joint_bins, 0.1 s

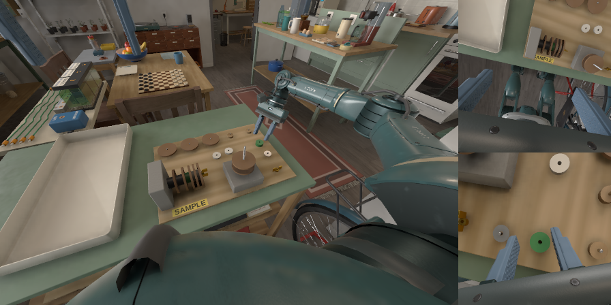R joints 75 51 -79 62 -71 92 -102, 515 -332 70, -18 43 -89, 92 38 0, 44. L joints 144 16 -112 77 -39 99 -125, 413 59 424, 0 0 -100, 0 -100 0, 110. Torso joints 355. Base. Head -22 46. Camera 104 -30 483, 64 -25 -73, -37 -93 0

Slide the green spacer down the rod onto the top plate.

128 127 128 126 128 128 127 102 128 128 128 128 128 128 128 255 128 128 128 128 128 128
